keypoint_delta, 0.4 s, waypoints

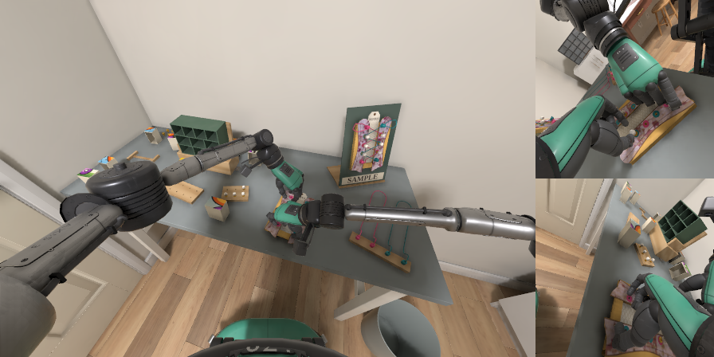R 52 525 275, 2 100 3, -80 0 60, 35, tips 15 12 111, 15 81 112, 7 43 75, -10 40 66, -21 39 59. L 74 489 380, 9 99 5, -82 5 56, 7, tips 15 -31 124, 15 -63 125, 7 -44 74, -10 -40 66, -22 -40 59. Base. Head 0 41. Camera 538, 0 72 69, 100 0 0

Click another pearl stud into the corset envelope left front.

R502508500497500500505501495t500501501i500499502m500500500r500500500l500500500 L500501500506500497495501504t500496500i501504500m500500500r500500500l500500500 B500500500
